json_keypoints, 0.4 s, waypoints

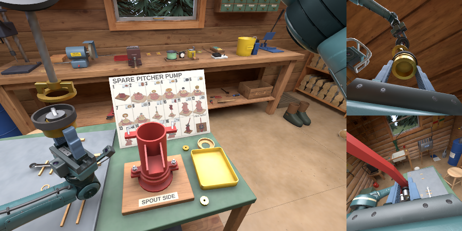R 442 119 602, -8 92 -39, 100 5 -8, 21. L 420 164 296, 0 -5 100, 68 73 4, 58. Base. Head -11 34. Camera 117 -17 506, 81 -16 -57, -20 -98 0
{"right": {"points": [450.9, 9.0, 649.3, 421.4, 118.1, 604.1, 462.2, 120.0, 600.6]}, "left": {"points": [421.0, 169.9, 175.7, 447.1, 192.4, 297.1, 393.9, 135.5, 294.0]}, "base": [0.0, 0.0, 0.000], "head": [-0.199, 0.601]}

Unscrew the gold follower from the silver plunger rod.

{"right": {"points": [463.3, -57.7, 647.6, 449.9, 55.0, 607.5, 469.0, 53.5, 601.8]}, "left": {"points": [419.5, 163.1, 180.3, 439.5, 187.3, 301.0, 398.8, 132.9, 299.5]}, "base": [0.1, 0.0, 0.000], "head": [-0.198, 0.601]}
